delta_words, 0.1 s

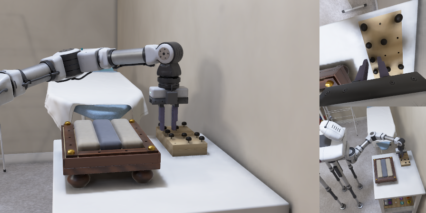R 32 321 1245, 0 100 0, 97 0 24, 26. Base. Camera 384, 0 20 98, 100 -2 0

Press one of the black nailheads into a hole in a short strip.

R down 5
